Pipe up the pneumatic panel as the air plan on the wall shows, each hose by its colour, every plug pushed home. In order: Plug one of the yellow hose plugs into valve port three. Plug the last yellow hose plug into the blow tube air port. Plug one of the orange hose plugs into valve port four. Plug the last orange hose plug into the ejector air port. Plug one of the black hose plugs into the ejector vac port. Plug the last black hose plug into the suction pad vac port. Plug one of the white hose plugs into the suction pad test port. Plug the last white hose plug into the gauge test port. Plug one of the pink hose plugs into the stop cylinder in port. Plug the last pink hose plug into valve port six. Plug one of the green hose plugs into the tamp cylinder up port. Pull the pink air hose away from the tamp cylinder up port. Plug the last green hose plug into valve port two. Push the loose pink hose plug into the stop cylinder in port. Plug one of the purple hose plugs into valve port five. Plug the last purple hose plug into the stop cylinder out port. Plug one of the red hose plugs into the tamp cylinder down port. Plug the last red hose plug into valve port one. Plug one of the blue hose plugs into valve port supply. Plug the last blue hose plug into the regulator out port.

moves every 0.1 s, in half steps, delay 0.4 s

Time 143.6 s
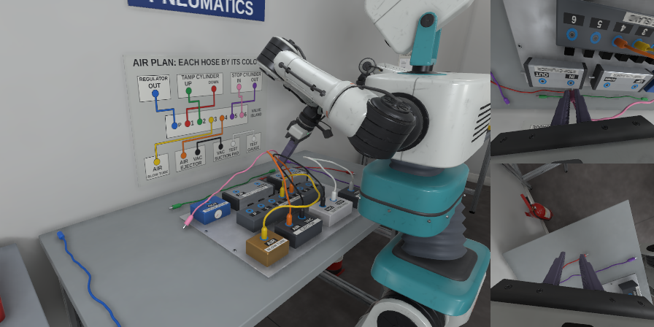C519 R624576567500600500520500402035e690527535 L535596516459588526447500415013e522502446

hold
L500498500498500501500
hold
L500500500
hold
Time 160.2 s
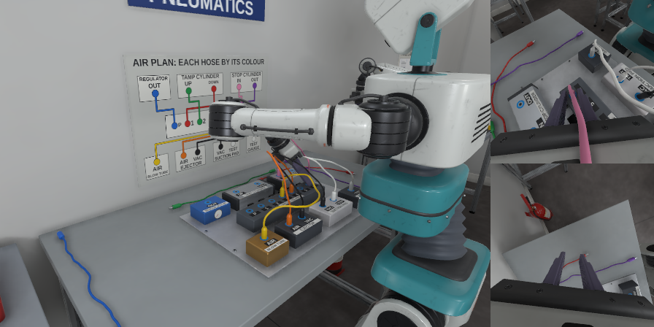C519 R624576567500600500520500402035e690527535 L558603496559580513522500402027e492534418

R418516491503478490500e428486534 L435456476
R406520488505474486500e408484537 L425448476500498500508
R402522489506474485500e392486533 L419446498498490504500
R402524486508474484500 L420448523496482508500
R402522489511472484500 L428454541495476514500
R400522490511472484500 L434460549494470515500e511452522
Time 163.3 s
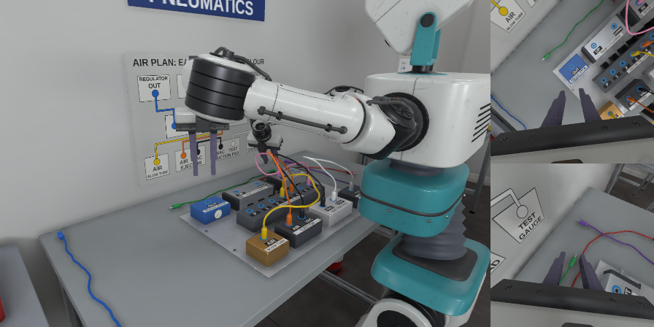C519 R531607555526579556591500458035e587536516 L473575437498600509598500520035e493512357

L490500470494486499500
L495500486
hold
L500500500500500500500
hold
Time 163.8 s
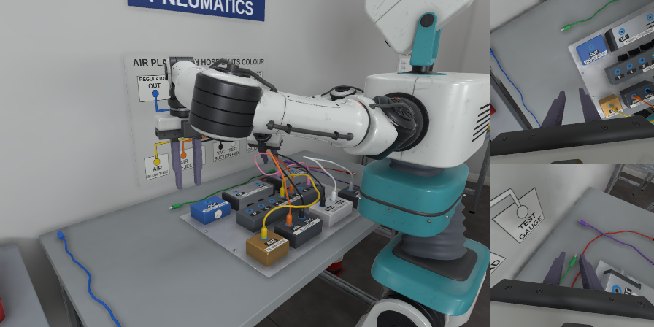C519 R531606555526579556591500458035e587535516 L467576421500600501589500545035e495516351

R500502500
R501516502502500499500
R502532503
R503534500
R503528500
R500520500
R498514501
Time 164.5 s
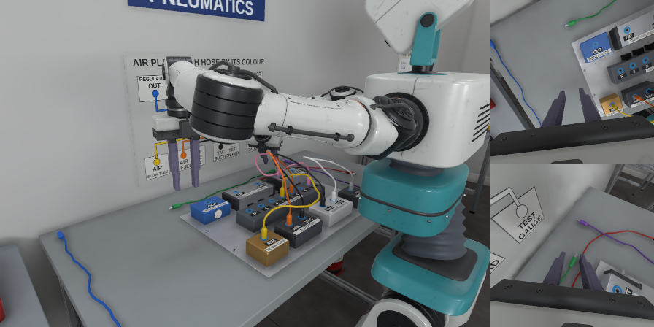C519 R532609555526579556591500458035e587538515 L466576420500600500589500547035e495516351

R498506501
R500502500
R502500499500498500464
hold
hold
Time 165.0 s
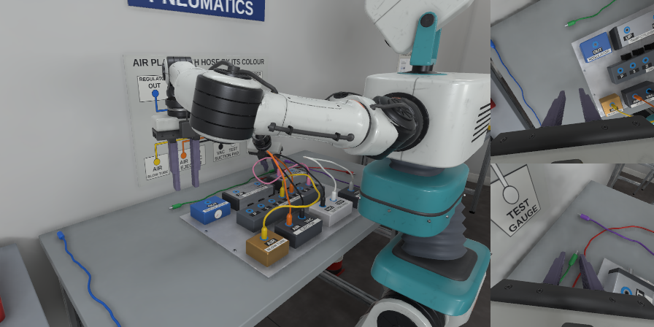C519 R532615555526578556591500458035e586541513 L466576420500600500589500546035e495516351

hold
hold
hold
hold
hold
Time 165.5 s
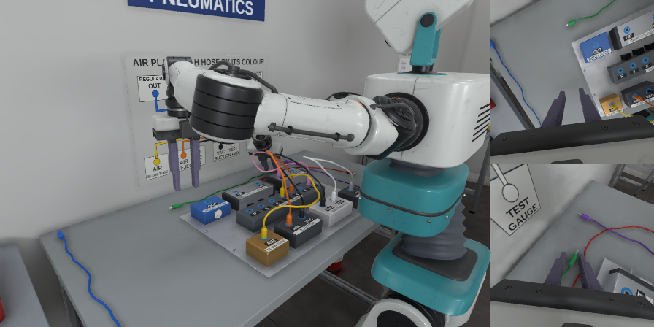C519 R532615555526578557591500459014e587540514 L466576420500600500589500546035e495516351

R496474495497502502500
R493450488491506504500
R489440478479508508500
R484444469471512512500
R480450463469514516500
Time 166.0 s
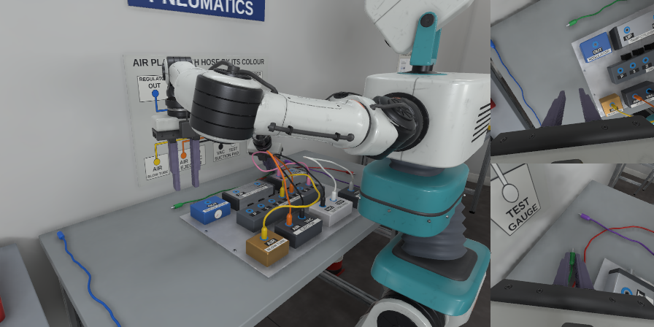C519 R532613555525579556591500458013e587539515 L466576420500600500589500546035e495516351

R478454461468514517500
R474452459465518516500
R471442454456524518500
R466432441449526518500
R475464456465522516500
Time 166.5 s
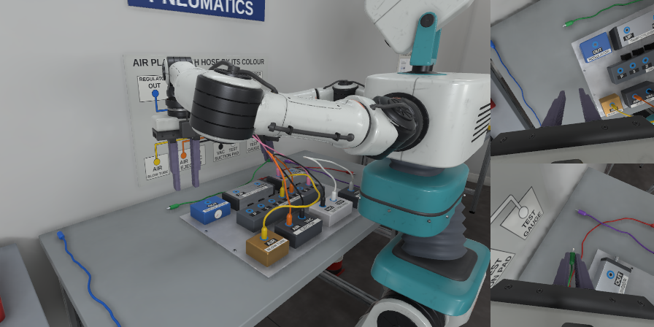C519 R528601547518591538588502453013e591530520 L466576421500600500589500546035e495516351

R472470463473518518500
R471468464476518521500
R467470460476518521500
R464472459476518521500
R460474457477520522500
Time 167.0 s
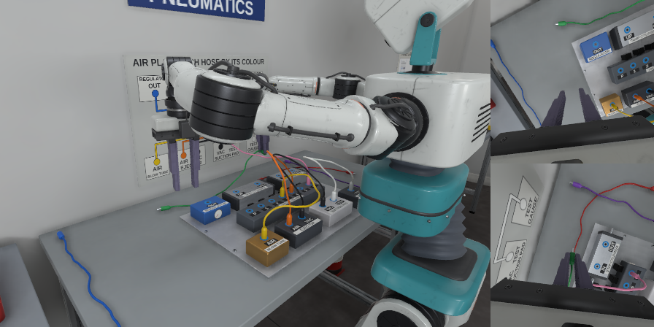C519 R520588536505600503578498437013e590526519 L466576420500600500589500547035e495516351

R458476454480522523500
R456478451481524522500
R452482446481524522500
R453488440482524523500
R455494436484526522500
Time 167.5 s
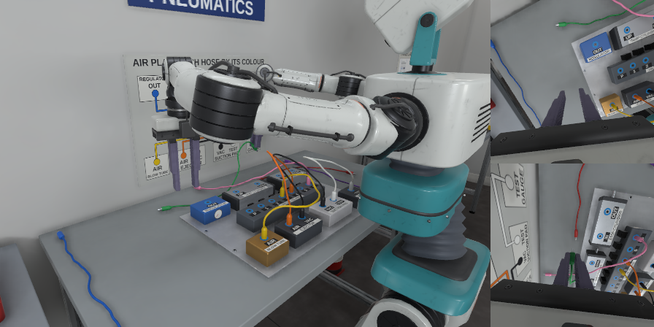C519 R510580524483597482565498424013e595526524 L466576420500600500589500546035e495516351

R461500432485524524500 L500500500
R470510427486524525500
R480520427488524527500
R489526428488522527500
R497534430487520530500
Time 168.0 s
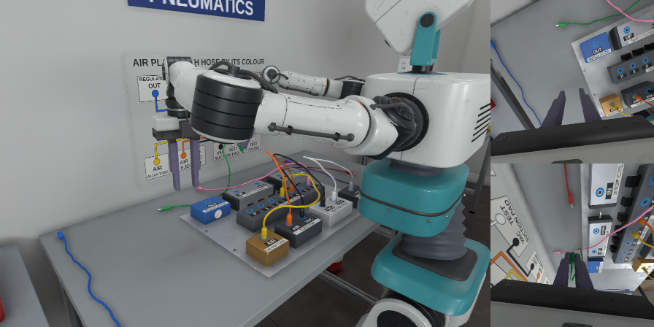C519 R497577507458587475545497411013e599532529 L466576420500600500589500546035e495516351

R502544433490520530500
R504554439490518527500e527574500
R506558448492514523500
R504550469496508515500
R502536489499504506500
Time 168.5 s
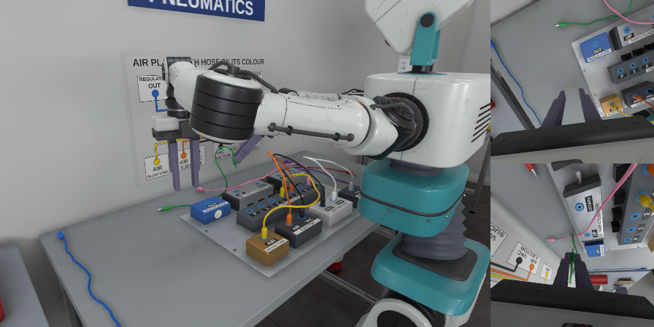C519 R494585487431570479526497404012e608545534 L466576420500600500589500546035e495516351

R500524500
R498512501
hold
hold
R501500502
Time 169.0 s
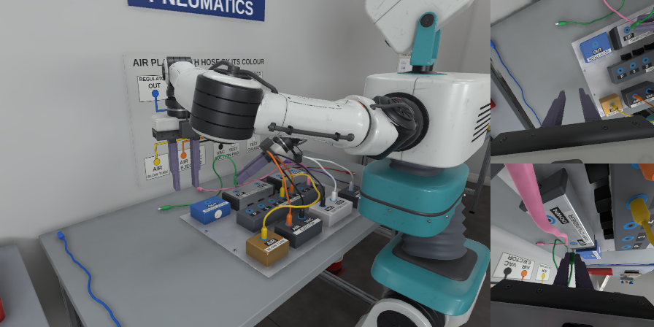C519 R495597480422560482520496402012e612559531 L466576420500600500589500546035e495516351

hold
hold
hold
hold
hold
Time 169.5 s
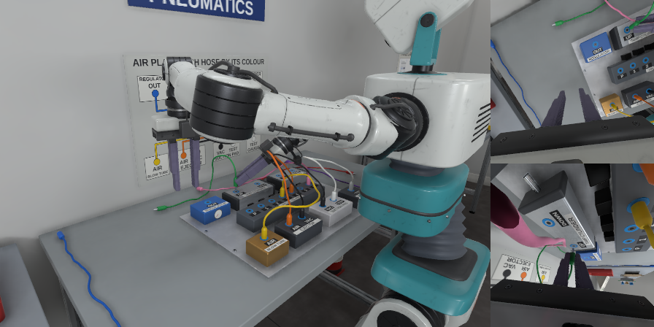C519 R495598480423561482520496402012e612559531 L466576420500600500589500546035e495516351

hold
R500504497
R499508496
R500510497
R502510499
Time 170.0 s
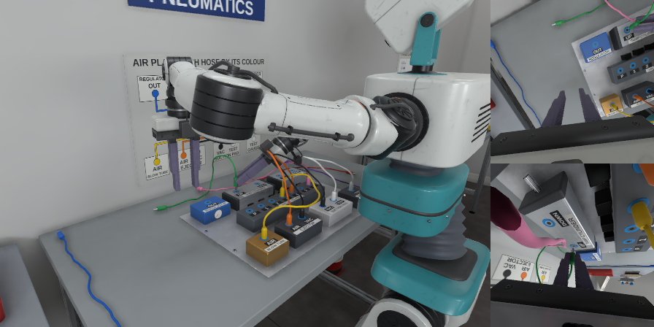C519 R495598480423561482520496402012e612559531 L466576420500600500589500546035e495516351

R500510500
R500510500
hold
hold
hold
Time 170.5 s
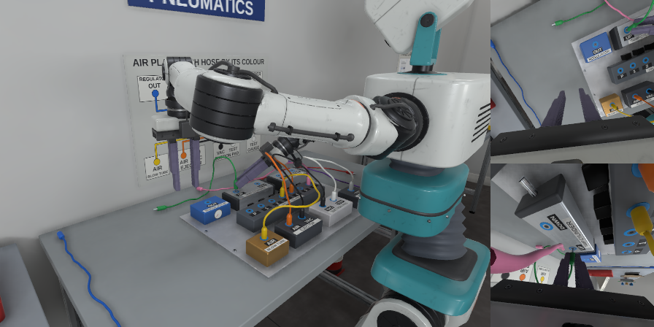C519 R495600479422560482520496402013e612560530 L466576420500600500589500546035e495516351

hold
R500514497
R500522497
R500530497
R502532499
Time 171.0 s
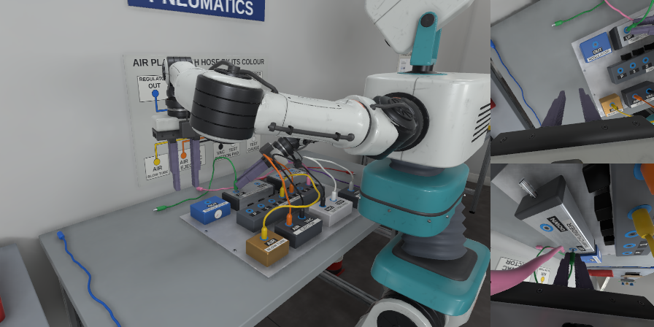C519 R495600479422560482519496402012e612561530 L466576420500600500589500546035e495516351

R502534499
R502534499
hold
hold
hold
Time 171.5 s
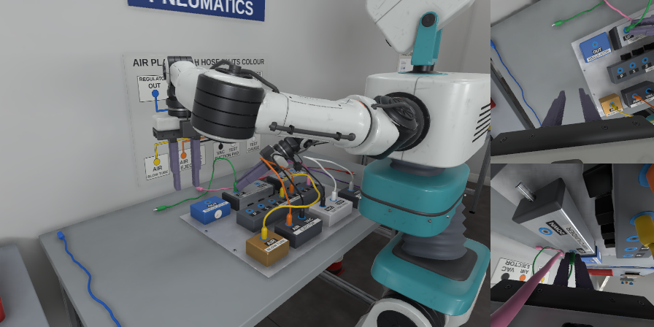C519 R495603479421558482520497402013e613563530 L466576420500600500589500546035e495516351

hold
hold
R502528499
R502530499
R502532499
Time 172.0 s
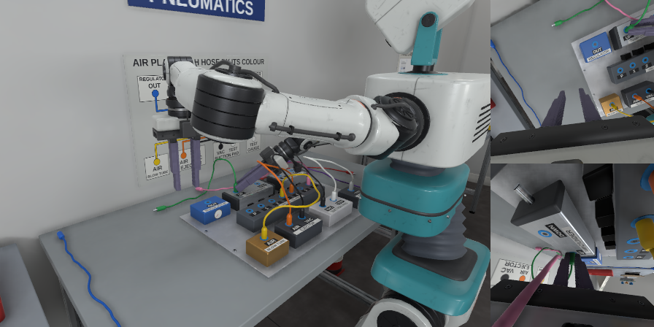C519 R495603479421558482520497402012e613564530 L466576420500600500589500546035e495516351

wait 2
R502520499
R502510499
R502502499e491482504
R502498499499500496514
hold
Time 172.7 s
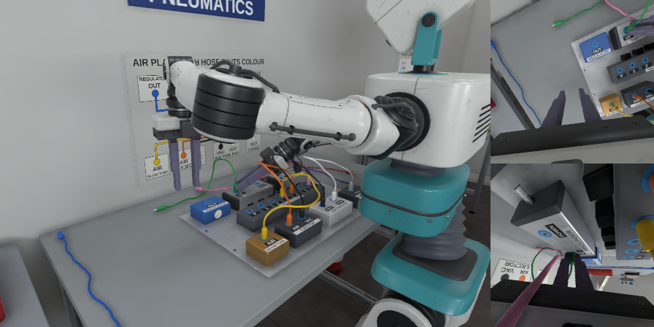C519 R495603479420558482520497402012e614564530 L467576420500600500589500546035e495516351

hold
hold
R500498500
hold
hold
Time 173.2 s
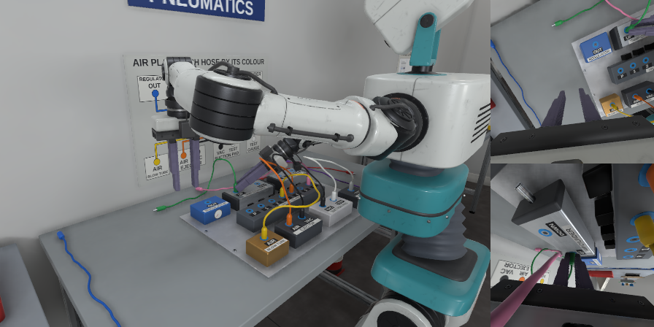C519 R495603479422560482520496402026e612562530 L466576420500600500589500546035e495516351

hold
R522484509502502499500
R542468519502506496500
R540464537503516490500
R524470549506526485500
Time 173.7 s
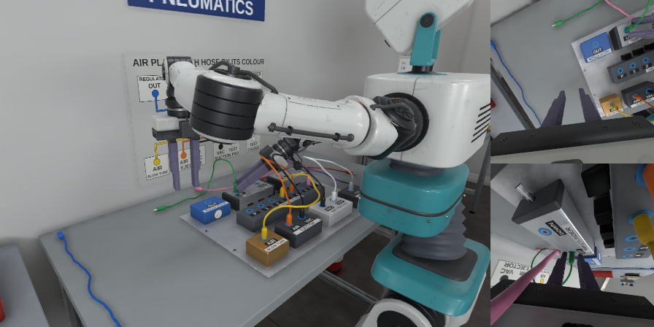C519 R495602479422560482520496402026e612561530 L466576420500600500589500546035e495516351

R484490549507530482500
R447510540504530482500
R428528527502524486500
R424536515502518489500
R440532507
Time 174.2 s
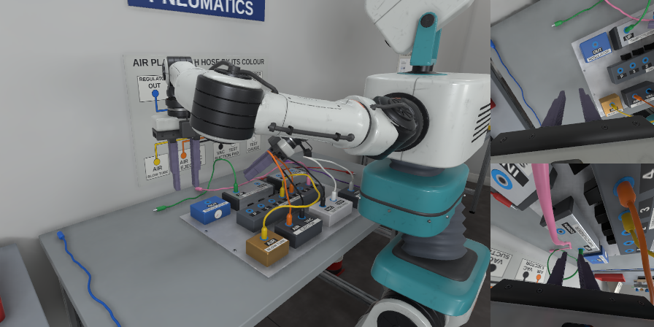C519 R501595489427568498502499400026e613556533 L466576420500600500589500546035e495516351

R464522502502504499500
R483514500
R492506499
hold
hold
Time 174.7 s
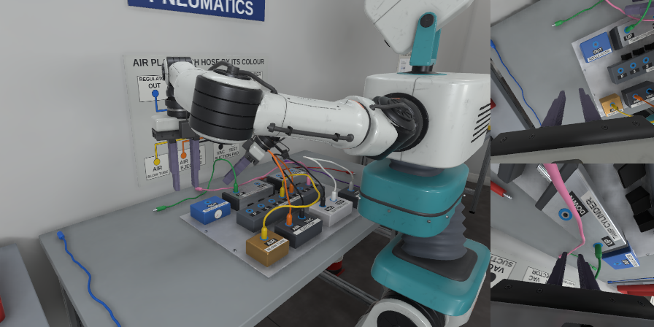C519 R485603493434575508488500401026e597555521 L466576420500600500589500546035e495516351

hold
R491512502
R481524502
R477526500
R480524500
R484520502498500501500
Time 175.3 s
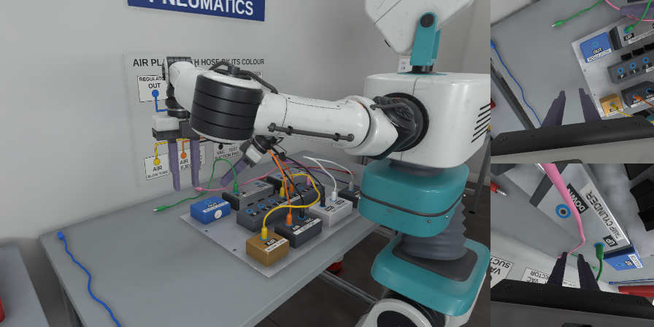C519 R483604493434574509488500401026e596556519 L466576420500600500589500546035e495516351

R487516502
R490512500
R492508499
R496504501
hold
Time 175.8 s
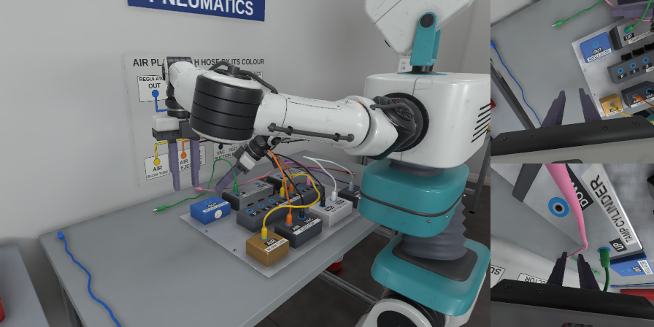C519 R478610494434574508488500401026e593558515 L466576420500600500589500546035e495516351

hold
R500500500500500500473
hold
hold
hold
hold
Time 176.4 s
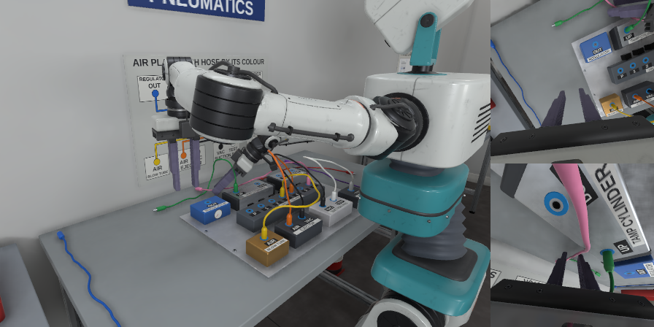C519 R477612494433574508488500401026e592558514 L466576420500600500589500546035e495516351

hold
hold
hold
R513488498
R525474496e514486525
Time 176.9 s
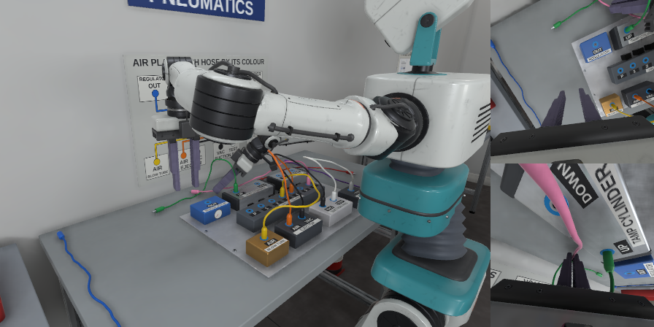C519 R477612494433574508488500401004e592558514 L466576420500600500589500546035e495516351

R532468499
R538466497
R542464496500498497500
R545464496
R548464497500498497500
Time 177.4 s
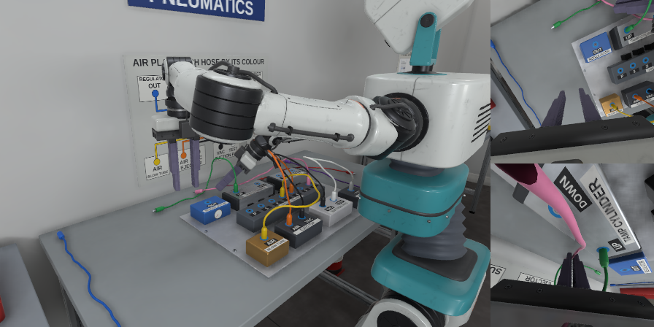C519 R481607493433574508488500401004e595556518 L466576420500600500589500546035e495516351

R550468497499498496500
R554470499498498494500
R558472501500500493500
R564476509500504490500
R566480521499508488500
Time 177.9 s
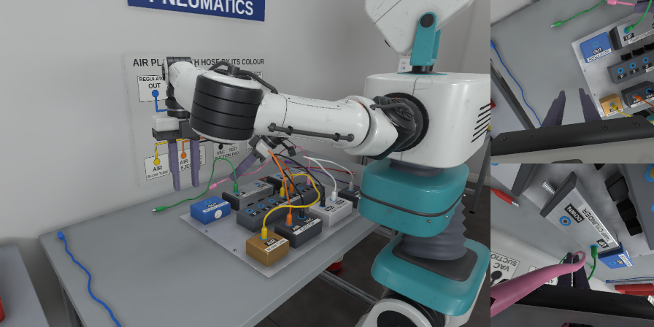C519 R494597492435575507489500401004e602553527 L466576420500600500589500546035e495516351

R559484546497518490500
R552490569498528491500
R543494580499532496500
R536498585499534498500
R535500586500536500500
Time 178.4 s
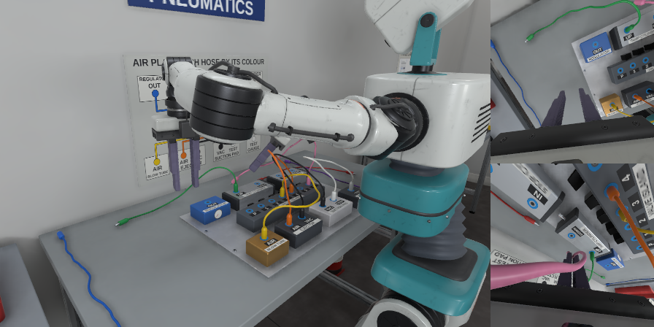C519 R512591498442581511482500402004e611549534 L466576420500600500589500546035e495516351

R534500585503536500500
R535500584503536500500e527492512
R538502581501538502500
R542502576502536503500
R547504572504536502500
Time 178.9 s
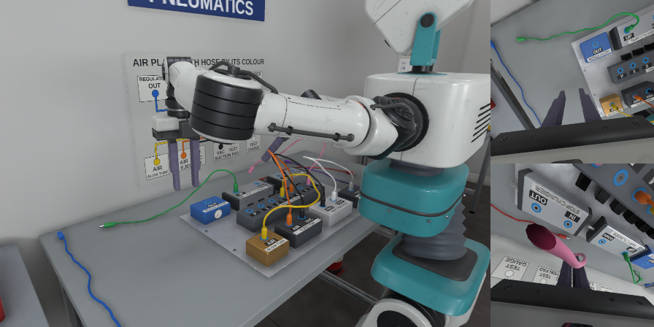C519 R522590521449582528451500413004e620548539 L466576420500600500589500546035e495516351

R550504567504536502500
R554506565504536502500
R556508561504536502500
R558508554504536502500
R562508549506536501500
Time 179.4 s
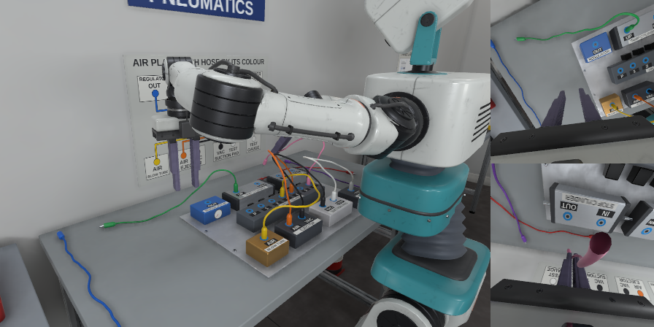C519 R535591542461580546424500435004e629548542 L466576420500600500589500546035e495516351

R565512544506536501500
R568516541506536501500e528496507
R570518537506534501500e527480510
R572522533503534500500e527474510
R576530531503536500500e527472510
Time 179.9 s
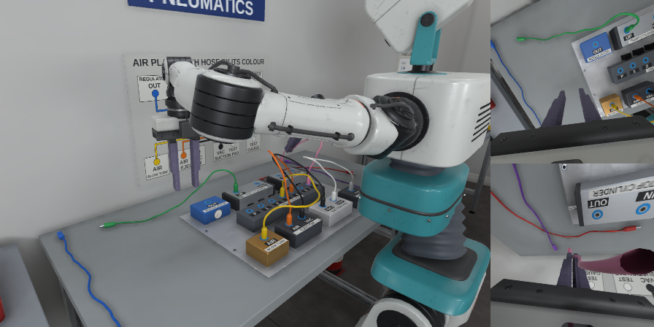C519 R551593557478577560407500465004e636550543 L466576420500600500589500546035e495516351

R572544526503532500500e524488505
R560556517502526499500e520510500
R539552508500516497500
R517540502500506500532
R504522502
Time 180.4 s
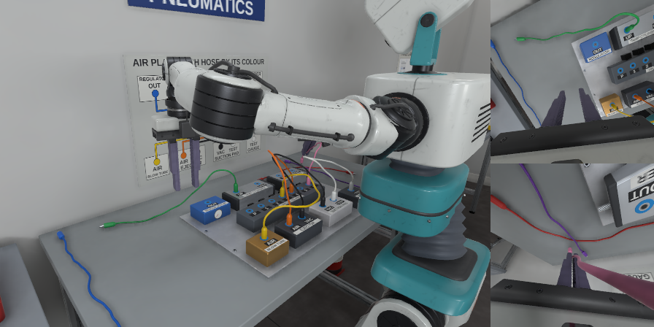C519 R572601566497574567400500496004e644545545 L466576420500600500589500546035e495516351

hold
hold
R499498498
hold
R500496500
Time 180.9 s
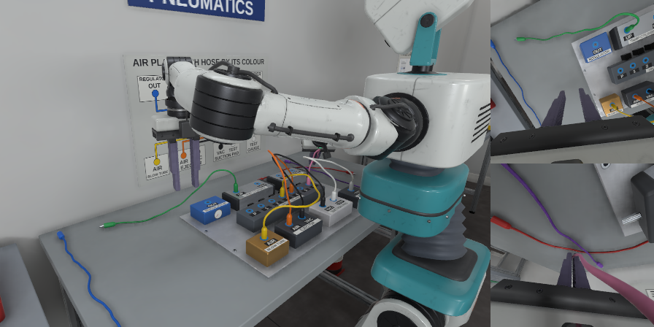C519 R577610567502574567400500504010e646548545 L466576420500600500589500546035e495516351

R500480500
R500466500
R500476500
hold
R500500500
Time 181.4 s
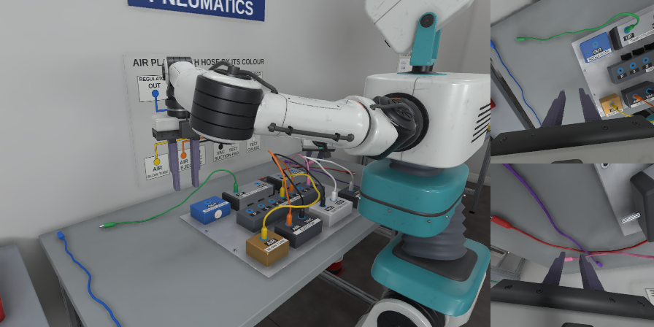C519 R577608567502574567400500503036e646548545 L466576420500600500589500546035e495516351

hold
R500496500 L500500500500498500500
R503474500497498500500 L500500500501494502500
R510454500494494499500 L498500501504490502500
R520448500487484500500 L498500501504488502500
R531452502482476499500 L497500502504488502500
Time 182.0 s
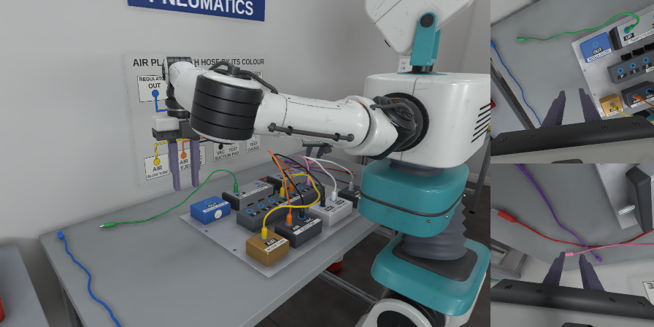C519 R577605567502574567400500504036e646546545 L466576420500600500588500547035e495516351

R536462501479474498500 L495500504505486504500e506496491
R537470500479474496500 L492502503506484505500
R537476500479472496500 L486504505506484505500
R538478501479472496500 L478506507506482505500
R540482500480472493500 L464508512510476507500
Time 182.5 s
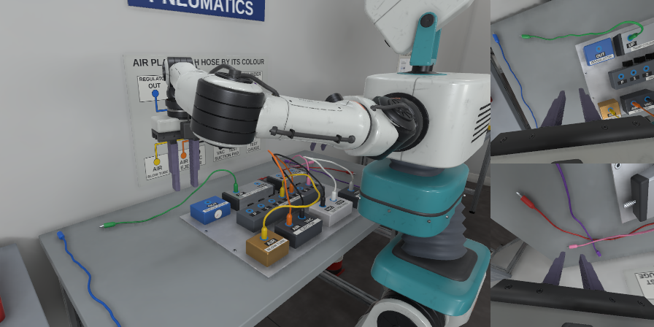C519 R583592567493582556401500487036e662538546 L465576421497600504582500557035e495516349

R540486500481472492500 L450510517513472510500
R542488499481472492500 L440514520512470513500
R544488499481472492500 L434516522512470516500
R547488500483472490500 L428518524510470517500
R552488499484470489500 L426520525510470517500
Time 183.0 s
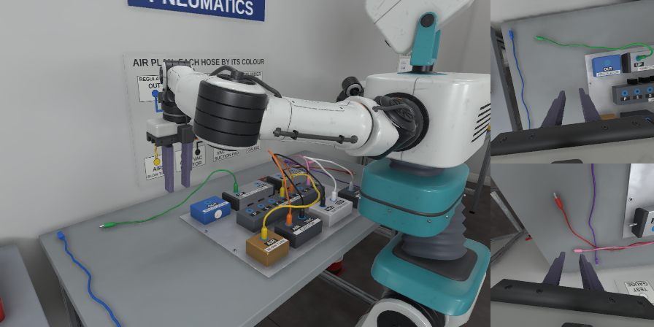C519 R594587567485592536408501461036e679533541 L457578424489599511569499573035e496518348

R554484499486470488500 L425522526512470519500
R559480498485472486500 L423522528510470520500
R563476498485472486500 L425524526508472521500
R563472500486472485500 L426526528507472522500
R550476500488472484500 L430526527506470521500
